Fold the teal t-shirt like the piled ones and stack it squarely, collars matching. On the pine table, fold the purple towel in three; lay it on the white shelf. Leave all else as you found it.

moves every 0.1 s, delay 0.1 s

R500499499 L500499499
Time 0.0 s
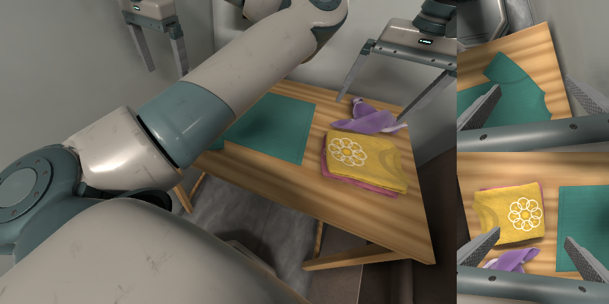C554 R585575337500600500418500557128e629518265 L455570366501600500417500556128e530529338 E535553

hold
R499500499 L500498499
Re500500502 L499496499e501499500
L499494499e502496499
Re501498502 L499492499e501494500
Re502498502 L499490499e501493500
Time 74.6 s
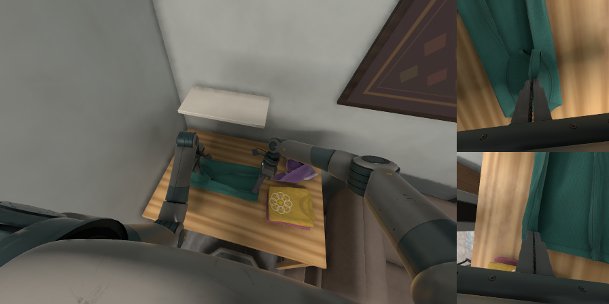C555 R530709337468584457521550584001e593609305 L460701363502600505465506407004e448656277 E514554

R501501507494500502500 L504511516497506501500
R501502506494500502500 L504511514497505501500
R502503505495500501500 L504512513496505501500
R501504505495500501500 L503513511496505501500
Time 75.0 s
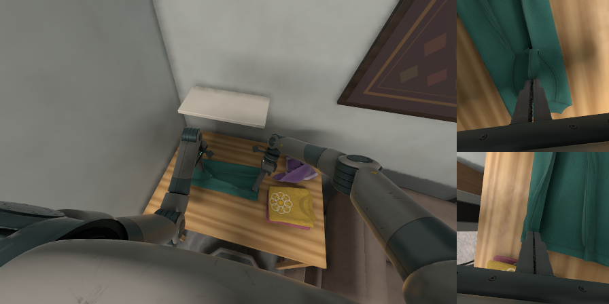C555 R531710340466580451520557580001e584611307 L462705368501600501459501409004e448654284 E514554

R501505505495500501500 L503514510496505501500
R501505505495500501500 L502515509496505501500
R500503502496500501500 L502514507496504501500
L501510504498503501500
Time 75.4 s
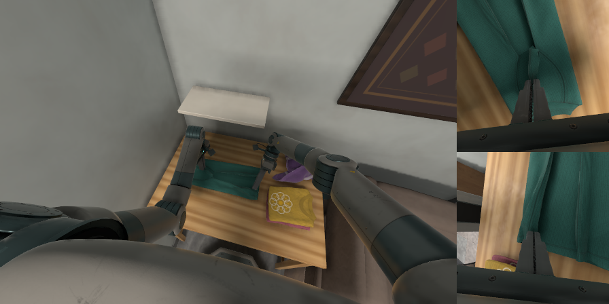C555 R531712342465577446519562576001e569613308 L462710371499600496454496411004e448652290 E514554

hold
R501498497499500500500 L501501499
hold
hold
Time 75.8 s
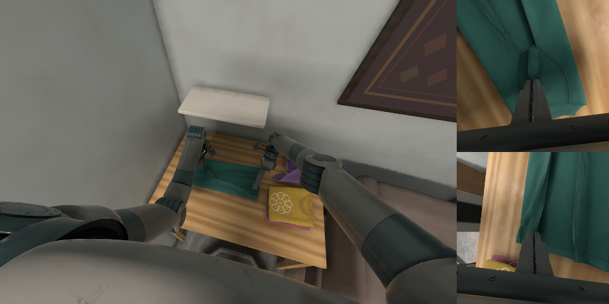C555 R531713343464576445519563575001e561613309 L462711372499600495453495412004e448651291 E514554

hold
hold
hold
hold
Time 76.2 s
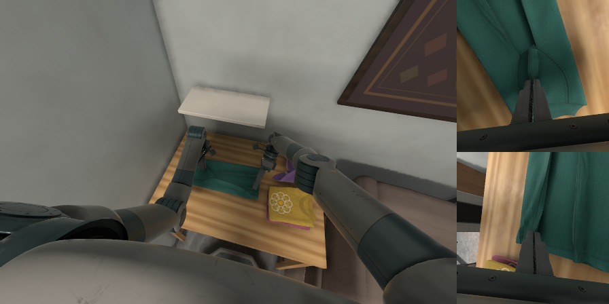C555 R531713343464576445519563575001e560613309 L463712372499600495453495412004e448651291 E514554

hold
L501498499499500500500
hold
hold
hold
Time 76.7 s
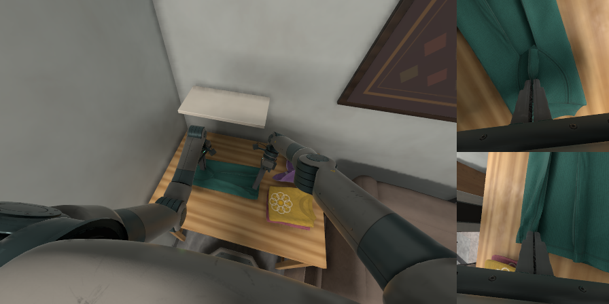C555 R531713343464576445519563575001e559613309 L463711372499600494453494412004e449651292 E514554

hold
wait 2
R501499499503499499500
R502499501505500499500
R503499503507500498500
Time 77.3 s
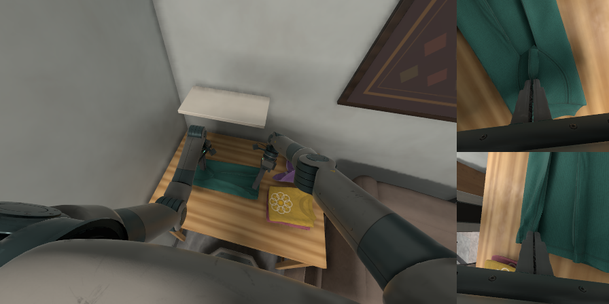C555 R531713343465577446519562576001e566613309 L463711372499600494453494412004e449651292 E514554

R503499504507500499500 L501499499501500500510
R502499505507500499500 L501499501502500500500
R501498506507500499500 L501500504504500499503
R502498506507500498500 L502502507506500499500
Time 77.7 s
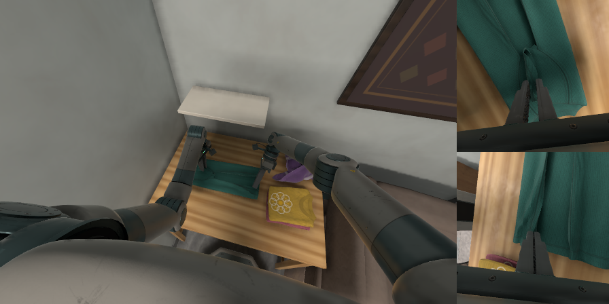C555 R532713345467581452520556580001e574612308 L463711372499600495453495412014e448651291 E514554

R502498507508500498513 L502503509507500498503
R502498507507500499500 L503503510507500498500
R502497507507500499505 L503503511507500498500
R503498507507501498500 L503502512508500498500
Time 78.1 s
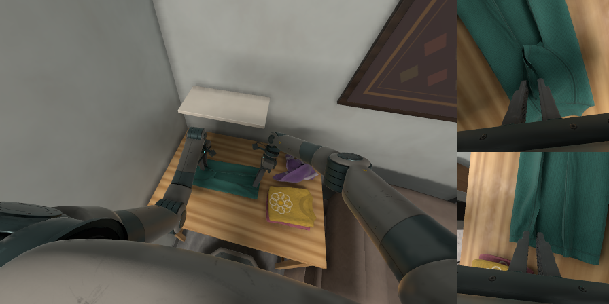C555 R533713348469586459521548585017e582609308 L464712376501600503453503412020e448652289 E514554

R502498508508501498503 L503501514508500498500
R503499508508500498500 L503500515508500498500
R503499509509500498500 L503500517508500498500
R503500511509500498500 L503500517508500498500
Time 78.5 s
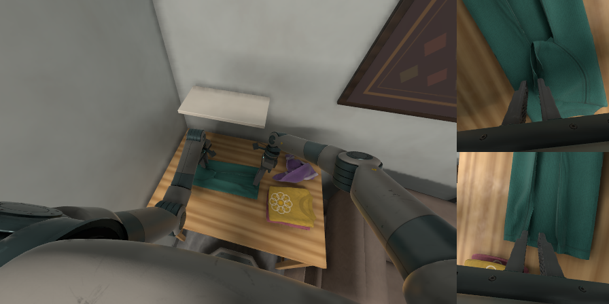C555 R533713351470590467522540589020e587608308 L465713381503599512453512412020e448652288 E514554

R503499512509500498500 L503499518508500498500
R503499513510500498500 L504499519508500498500
R504498514510500498500e507492502 L504499520508500498500
R504498513510500497500 L504498519508500498500
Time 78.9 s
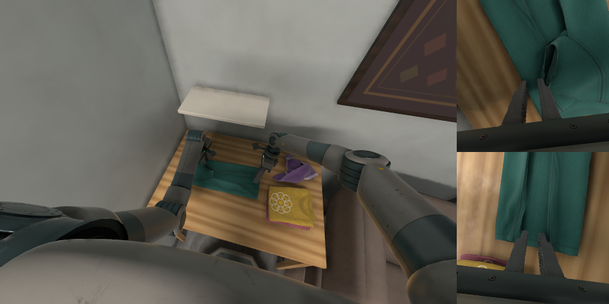C555 R534713355473593477523529593020e591606307 L466713387505598520453521414020e448652289 E514554

R503498511510500498503 L504497516508500499503
R502496506509500498503 L502495509506502499503
R502493504509500498500 L501493502505504500500
R502487502509500498500 L500487496504505501500
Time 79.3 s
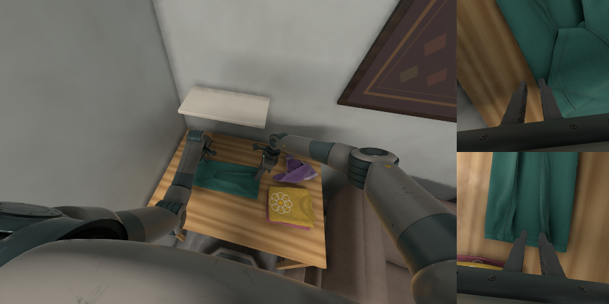C555 R535712359475596488524518595023e595603307 L467713392507596528453528416023e448652288 E514554

R502483500509500498503 L499483492504506501503e490504491
R501478499509500498500 L498478486504506501500e489506487
R502476499508500498500 L497477483503505501500e489506485
R501481499506500499500 L498482486502504500500
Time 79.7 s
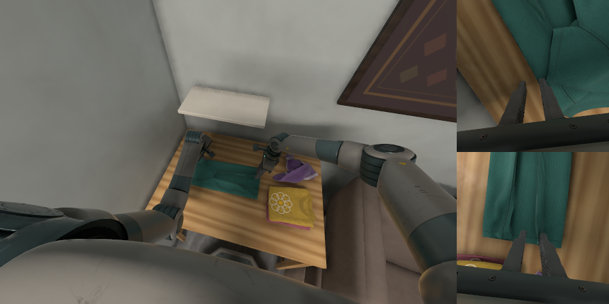C555 R536707360478598498524507597026e602597307 L467707389508594532447531421026e444654283 E514554

L499490492501502500500
hold
R500499499
hold
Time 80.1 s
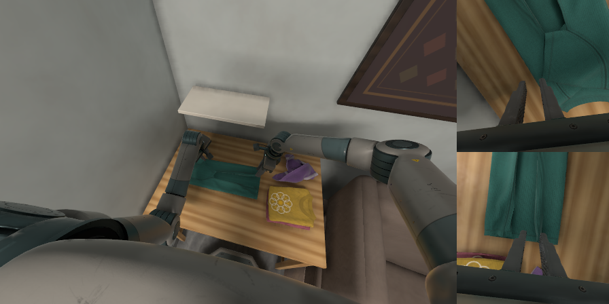C555 R536703360479598502524503597026e604595307 L466704387508594533445532423026e443655282 E514554

hold
R500498499501495498500 L502499496501503501500
R500497500503491495503 L504499493502506502500
R499497502504487494500 L507500491503509503500
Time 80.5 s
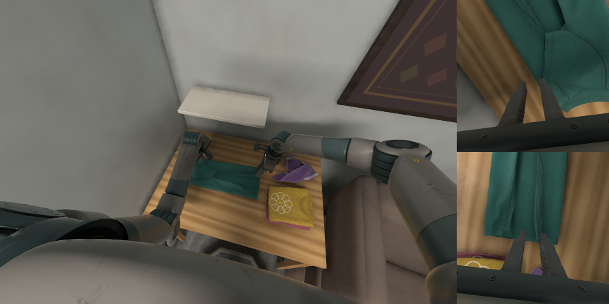C555 R536703360479598502521503598027e603594308 L467704386508594533444532424026e443655281 E514554

R499497503505486493500 L508500491504511503500
R499497503505486493500 L509500490504513503500
R499497503505485493500 L510500489505514503500
R499498502505485493500 L511500487505515504500
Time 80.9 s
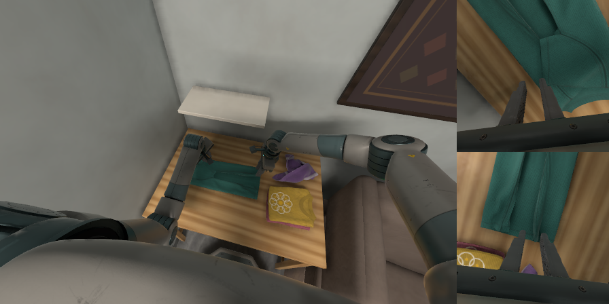C555 R536703361487599504506496600029e601592310 L469704384509593536433533433026e440656277 E514554

R498498503505485493503 L512500486505516504503
R497498503505486493500 L513500486505516504500
R497498503505486493500 L514500486505517504500
R497498503505486493500 L514500485506518505500
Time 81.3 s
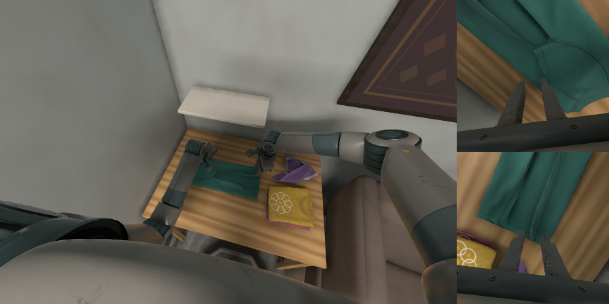C555 R536702362493599508490491599032e598591312 L473705380511591539422532446029e437657274 E514554

R497499503505485493500 L514500484506519505500
R496498504505485493500 L515500484506519505500
R497498504504485493500 L515501483506520505500
R496498504504486493503 L515501483506520505500
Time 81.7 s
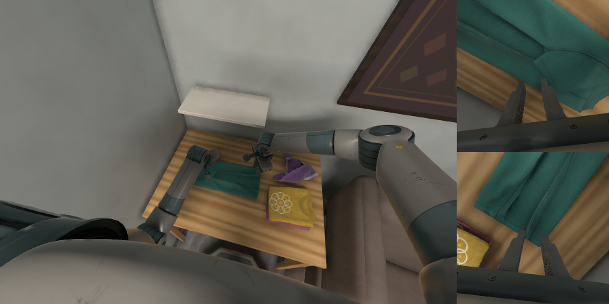C555 R535702364500599514470487595032e593589315 L478705375515589543410530469029e431657269 E514554

R496499503504486493500 L515500483507520505500
R496500503503488494500 L516501483506520505500
R495499503502489495500 L516500484507520505503
R495499504501490496500 L516500484506520505500
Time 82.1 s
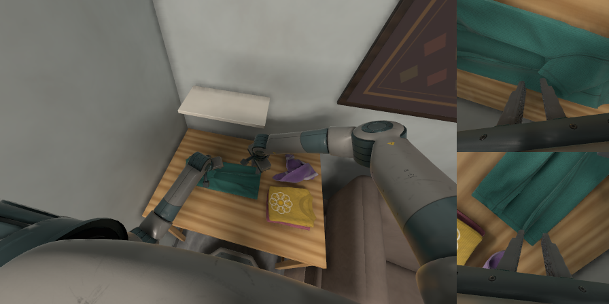C555 R533702365505598518455486588035e589588317 L483705369520587545403525493030e425657266 E514554

R494500504500491496500 L515501483506520505500
R493500505500491496500 L515500483506520505500
R492500505500491496500e480499507 L515500484506519505500
R491501505500491496500 L514500485506519505500
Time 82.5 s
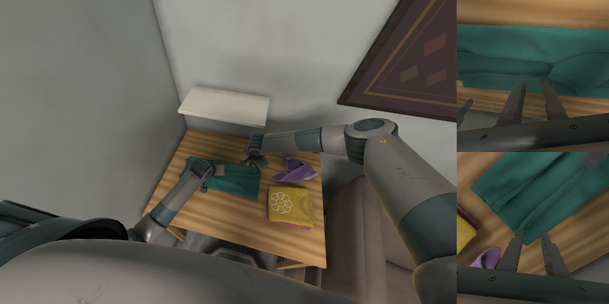C555 R531702367507598519445488583035e585587318 L489706364525585546403519517032e419656266 E514554

R490501505499491496500 L514500485506518505500
R490502505499492496500 L513500485506518504500
R489502506500492496500 L514500485505517504500e485495507
R489502506500492496500 L512500486505516504500
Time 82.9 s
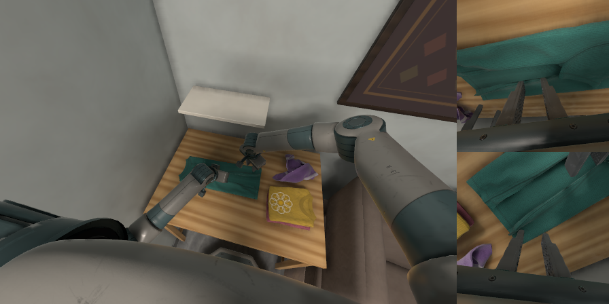C555 R528703369510598519437492577035e580587320 L493706360529584546407512536032e416655266 E514554

R488502506500491496500 L512500487505515504500
R488503506500491496500 L511500488504514504500
R487503506500491496500 L511500489504513503500
R487503506500491496500 L510500490503512503500
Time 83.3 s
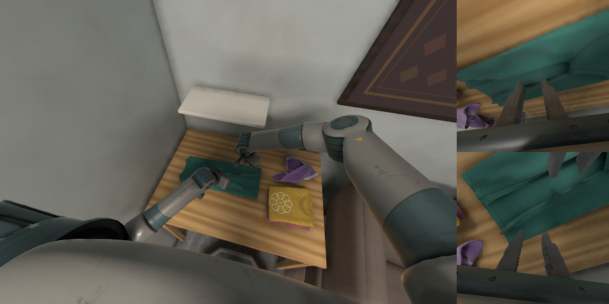C555 R524704372513597519429495570035e571588321 L497707355533583545416504554032e411654268 E514554

R487503506500491496500 L508500491503510503500
R491502504500494497500 L505500494502507502500
L503499496
hold
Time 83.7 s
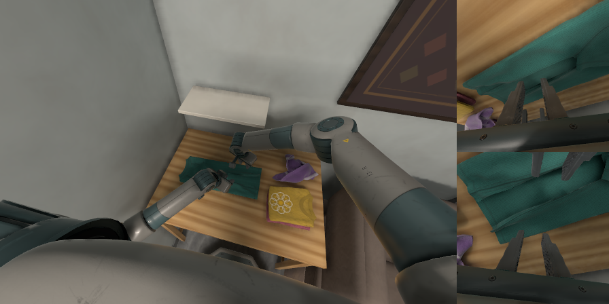C555 R520706374515597520423499563035e566590321 L500707353536582544422500563032e410653269 E514554

hold
hold
hold
Le504502497
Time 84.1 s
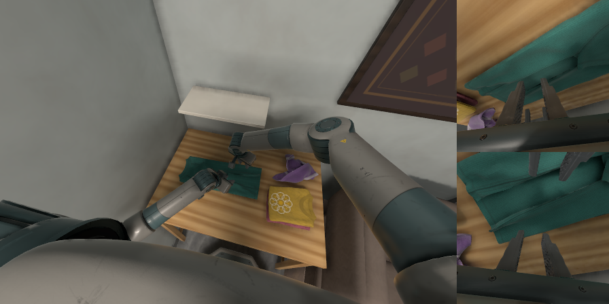C555 R519706374515597520422499563035e565590321 L500707353536582544422500563032e409653270 E514554

Le512506488
L501499499e520509480
Le525510476
L501499499e522508480
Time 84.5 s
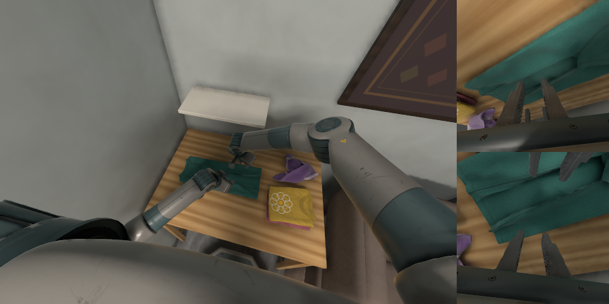C555 R519706374515597520422499563035e566590321 L500707353536582544423500563032e414655264 E514554

Le514505488
hold
hold
hold
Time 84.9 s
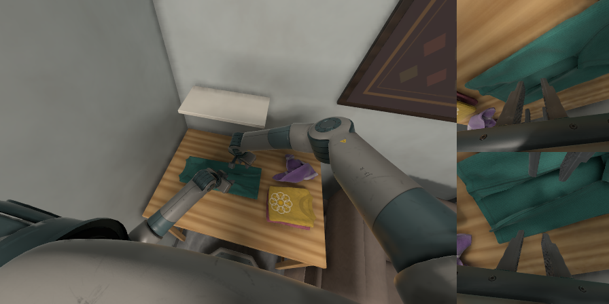C555 R519706374515597521422499563035e565590321 L500707353536582544422500563032e418656261 E514554

B501500502
B503501512
B506502527
B509503542
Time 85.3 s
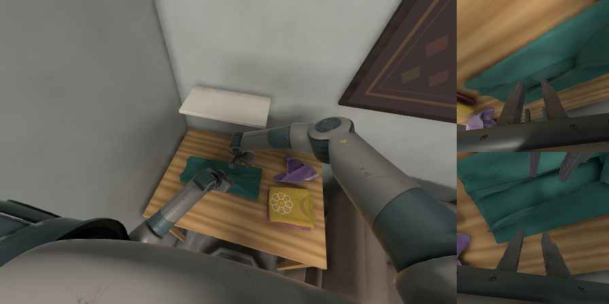C555 R519706374515597521422499563035e564590323 L499707353536582544422500563032e417657261 E514554

B512504555
B515506563
B516506568
B515506569
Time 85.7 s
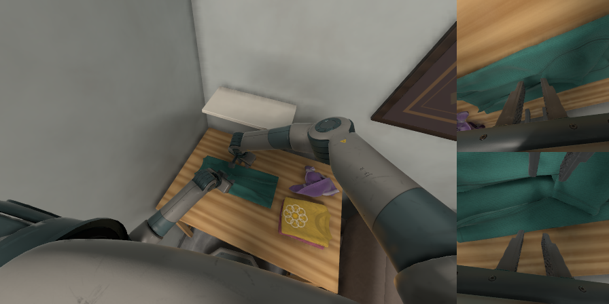C555 R519706374515597521422499563035e562590324 L500707353536582544422500563032e416656260 E514554

B514505566
B513505558
B511504547
B508503534
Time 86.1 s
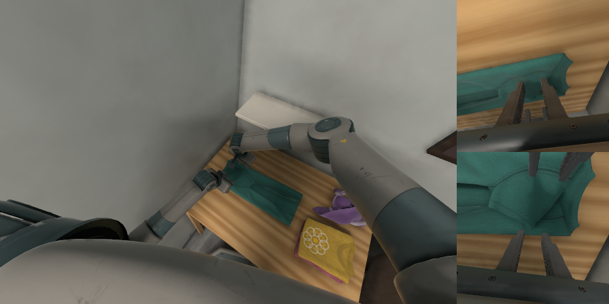C555 R519706374515597520422499563035e566590321 L500707353536582544422500563032e418656260 E514554

B504501519
hold
hold
hold
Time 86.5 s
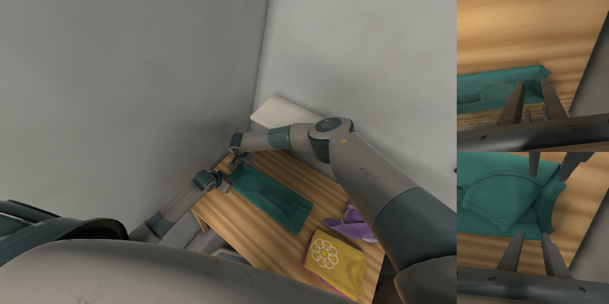C555 R520706374515597520422499563035e566589321 L500707353536582544423500563032e418656260 E514554

hold
hold
R503505505 L501503501500500500503
R506510510499500500500 L501507501
